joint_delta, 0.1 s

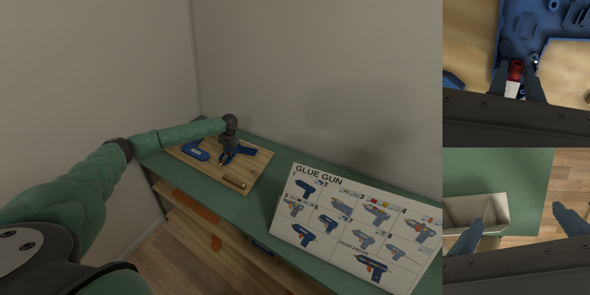R joints 101 81 -89 110 -84 100 -150, 645 -560 1167, 0 0 -100, 0 -100 0, 110. L joints 59 41 -68 93 67 -91 39, 818 230 835, 0 0 -100, -15 -99 0, 25. Torso joints 711. Base. Head 20 40. Camera 142 26 1480, 71 26 -65, 34 -94 0

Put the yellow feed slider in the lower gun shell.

L505502503505504492502507
